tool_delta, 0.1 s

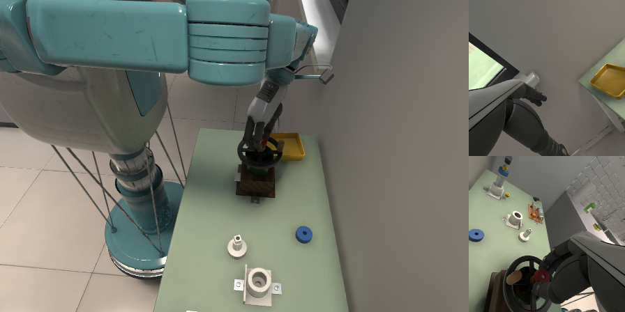R 70 432 443, -1 100 0, -63 0 -77, 19, tips 16 30 124, 24 65 125, 6 63 125. L 92 403 750, 0 100 0, -100 0 7, 96, tips 15 12 123, 21 -106 124, 4 -106 125. Base. Camera 1387, 2 74 67, 100 -2 0

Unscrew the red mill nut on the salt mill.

R501501500500501500500t500499500i500501500m500501500 L500500500 B500500500
